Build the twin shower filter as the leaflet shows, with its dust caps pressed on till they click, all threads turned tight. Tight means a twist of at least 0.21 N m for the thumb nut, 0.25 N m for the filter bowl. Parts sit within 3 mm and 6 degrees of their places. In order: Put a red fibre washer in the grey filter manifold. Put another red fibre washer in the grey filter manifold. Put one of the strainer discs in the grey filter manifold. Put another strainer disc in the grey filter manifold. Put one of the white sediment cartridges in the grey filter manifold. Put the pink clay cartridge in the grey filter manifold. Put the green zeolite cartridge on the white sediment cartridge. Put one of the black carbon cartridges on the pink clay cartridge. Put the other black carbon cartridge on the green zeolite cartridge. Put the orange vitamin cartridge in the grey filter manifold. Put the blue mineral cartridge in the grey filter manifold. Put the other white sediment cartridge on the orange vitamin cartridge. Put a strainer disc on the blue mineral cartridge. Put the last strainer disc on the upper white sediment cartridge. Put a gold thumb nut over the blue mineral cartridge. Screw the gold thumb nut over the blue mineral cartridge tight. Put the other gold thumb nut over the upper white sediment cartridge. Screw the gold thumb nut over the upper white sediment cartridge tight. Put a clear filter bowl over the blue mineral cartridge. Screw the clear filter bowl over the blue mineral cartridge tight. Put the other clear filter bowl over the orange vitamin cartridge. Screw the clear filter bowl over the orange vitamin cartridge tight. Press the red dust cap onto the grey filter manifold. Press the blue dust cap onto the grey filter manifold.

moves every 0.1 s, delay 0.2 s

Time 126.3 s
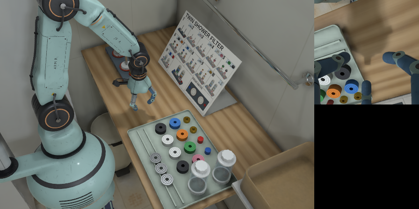C548 R484750475499600501542500591060t500462646i533519647m467519647e431620458

R516515449499505499500
R516515449499505500500
R516514448499504500500
R515513449499503499500
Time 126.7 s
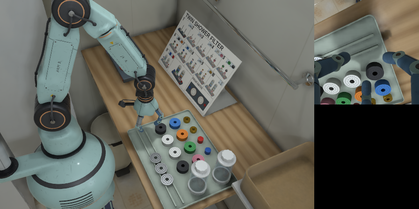C548 R491757453500600501549499587060t500462646i533519647m467519647e441622453

R514513453499503499500
R512511460
R510509470498501500500
R506507481
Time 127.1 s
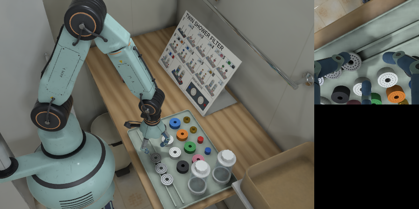C548 R497763432500600501553499585060t500462646i533519647m467519647e453625443

R503504491
hold
hold
hold
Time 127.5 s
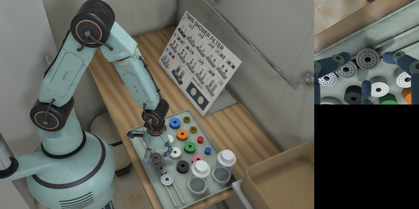C548 R499765425500600500554500584060t500462646i533519647m467519647e458627438

R501502501500502500500
R501504501500504500500
R501505500500505500500
R500506500500504500500
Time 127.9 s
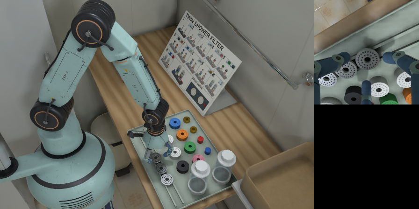C548 R500766425500600500556500583060t500462646i533519647m467519647e459627439

R500509500
R500512500500501500500
R500512500
R500510500
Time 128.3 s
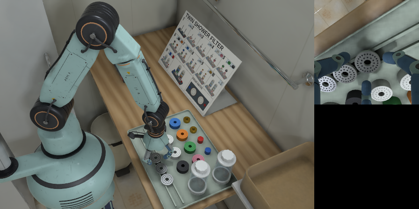C548 R500770425500600500560500580060t500462646i533519647m467519647e462630438

hold
hold
R500500500
hold
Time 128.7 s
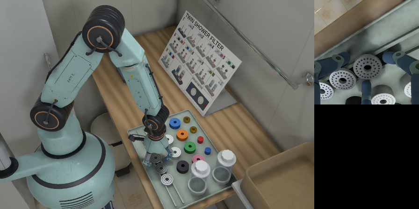C548 R500772425500600500560500580060t500462646i533519647m467519647e465631438

Rt500505500i495498500m505498500
hold
Ri496498500m505498500
Rt500505500i496497500m505497500
Rt500505500i496497500m504497500
Ri496497500m504497500
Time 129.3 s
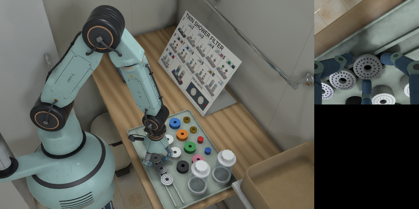C548 R500772425500600500560500580050t500467646i529517647m472517647e465631438

Rt500501500i499500500m501499500
Rt500504499i494497498m506497498
Rt500508497i489494495m511494495
Rt500511496i485491494m515491494
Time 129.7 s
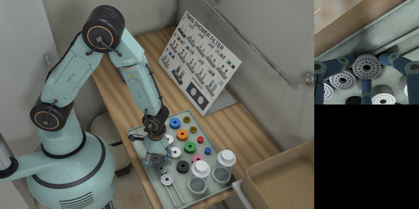C548 R500772425500600500560500580045t500469647i527515647m474515647e465631438

Rt500511496m514492494
Ri487493495
hold
hold
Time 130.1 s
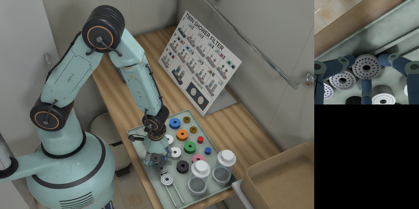C548 R500772425500600500560500580042t500471646i526514646m475514646e465631438

R500494501
R499488502
R496487511
R493489522500499500500
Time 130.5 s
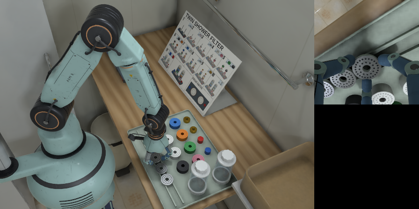C548 R500771425500600500560500580042t500471646i526514646m476514646e464630438

R490487534500498500500
R487484543501496500500
R485482547501495500500
R484482547500495500500
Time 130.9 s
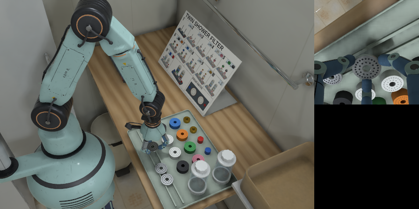C548 R495764439500600500557500582042t500471646i526514646m476514646e453625447

R485480547500494500500
R485479547501494501500
R484477547501494501500
R485476546501493501500
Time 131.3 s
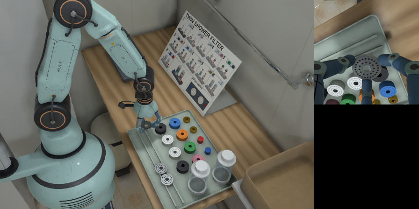C548 R489757457501600499551501586042t500471646i526514646m476514646e442622453

R485474546501492501500
R485474546501492501500m512491495
R486474545501493500500
R487474545501493500500
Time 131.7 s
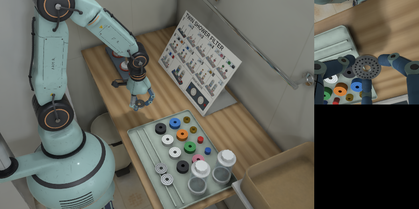C548 R482746477500600499541501591042t500471646i526514646m476514646e429619456

R487474546501493501500
R487476546501492501500
R488479548501492501500
R489482549501493501500
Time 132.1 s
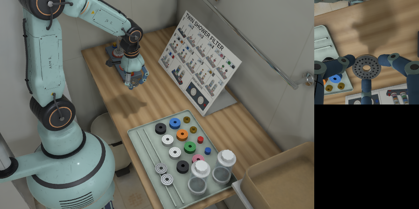C548 R476735496500600499531501595042t500471646i526515646m475514646e421618456

R489487551501493501500
R490492552501493500500
R491497553500494500500
R491501552500494501500
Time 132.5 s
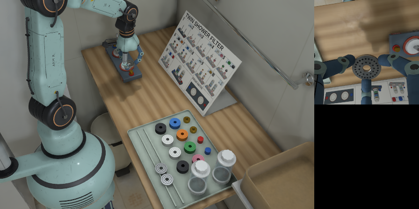C548 R470728518500600499520501598042t500471646i526515646m475514646e421619461

R491505553501494501500
R492508551501495500500
R493510546501496500500
R494511539501497500500
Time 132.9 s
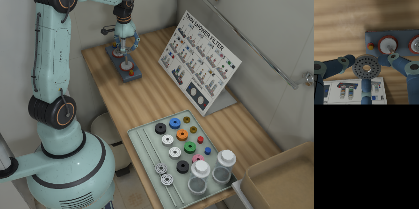C548 R466729543500600499511501599042t500471646i526515646m475514646e426627477

R496510528
R498508517
R499504508
Rm513493495
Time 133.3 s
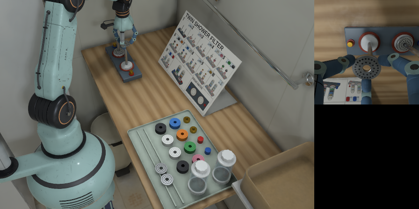C548 R463733555500600499508501600042t500471646i526515646m475514646e428632485

hold
hold
hold
R500505500
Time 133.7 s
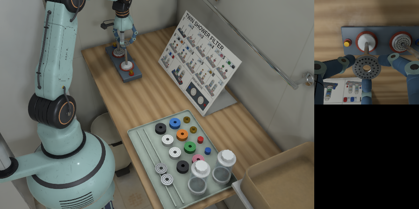C548 R463734557500600499508501600042t500471646i526515646m476514646e429633487

R500511499
R500514499
R500515500
R500520501
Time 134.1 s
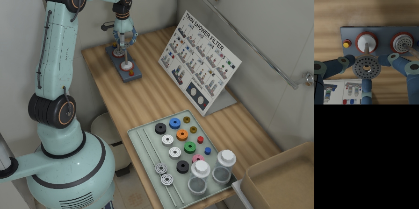C548 R463737556500600499508501600042t500471646i526515646m476514646e429634487

R500526500
R500529500
R500529500
R500528500
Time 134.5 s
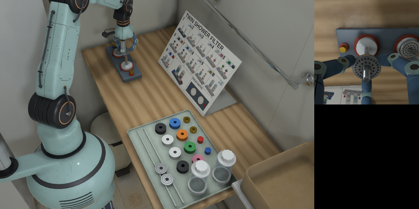C548 R463747556500600499508501600042t500471646i525515646m476514646e430636491

R499527500
R499521500
R500515500
R500507500
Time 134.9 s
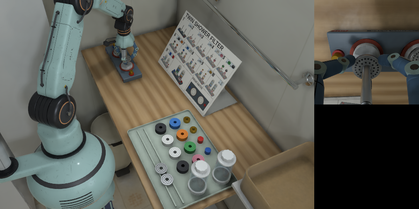C548 R463758556500600499508501600042t500471646i525515646m476514646e432641495

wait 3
Rt500508498i490494497m509494497
Rt500503499i497498499m503498499
Rt500499500i501501500m499501500
Rt500497500i503502500m497502500
Rt500495500i504502500m496502500
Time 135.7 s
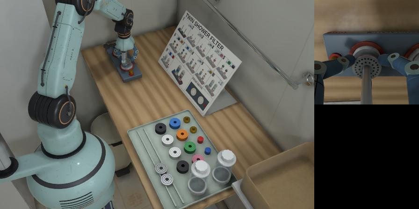C548 R463761556500600499508501600043t500470646i526515646m475515646e433643497

Rt500494500i505503500m494503500
Rt500496500i503502500
hold
hold
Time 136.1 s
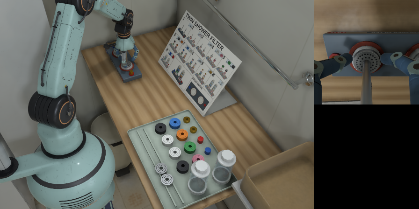C548 R463761556500600499508501600054t500465646i530517646m470517646e433643497

hold
R500491500t500498500i502501500m499501500
R500482500
R500474500
R501469500
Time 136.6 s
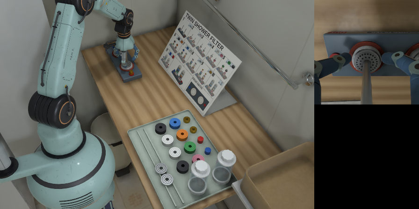C548 R463760556500600499508501600057t500464646i531518646m468519646e433642496

R501467500
R500467499
R501466499
R503466495500499500500
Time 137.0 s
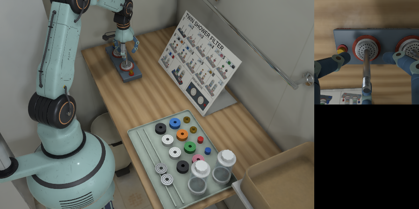C548 R463745556500600500508500600060t500462646i533519646m467519646e430636490

R507470484500497500500
R512476472500494500500
R517485460499491500500
R520494454499490500500
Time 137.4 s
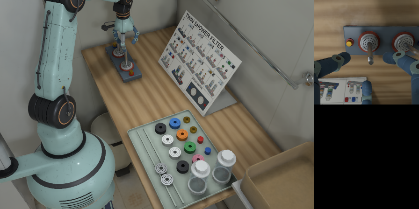C548 R465733553500600500506500600060t500462646i533519646m467519646e428631484

R521502452500489500500
R521507451500488500500
R521510451499487500500
R520511452499487500500
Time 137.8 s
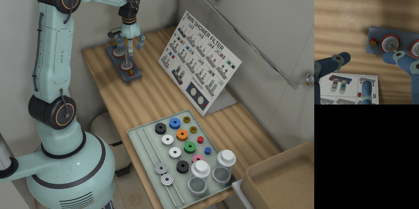C548 R473729534500600500492500600060t500462646i533519646m467519646e428625473

R521513452499486499500
R520515452499486499500
R520516452499486500500
R520517454499485500500
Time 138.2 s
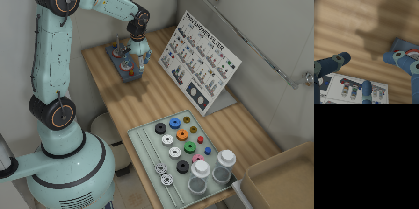C548 R483734513499600500472499596060t500462646i533519646m467519646e429622465

R520518454499485499500
R520518454499486499500
R520520454499486499500
R520522454499486499500
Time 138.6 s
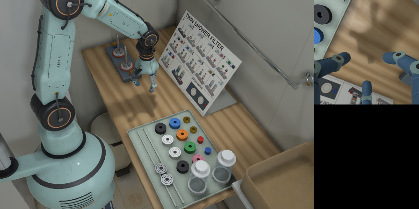C548 R491741493499600500451499587060t500462646i533519646m467519646e434622462

R520522454500487500500
R519522455500488500500
R519524455499489499500
R519524457499490499500
